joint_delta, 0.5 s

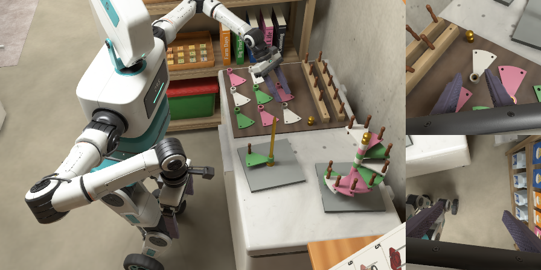R joints -7 111 29 114 -62 100 -147, 338 -380 254, 0 0 -100, 0 -100 0, 128. L joints 91 78 -102 109 -95 42 3, 534 323 76, 53 -31 -79, -50 -87 0, 49. Torso joints 360. Base. Camera 603 -910 1248, -21 62 -76, 96 26 -6

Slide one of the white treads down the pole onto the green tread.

L481481494485483478510488 B500500500
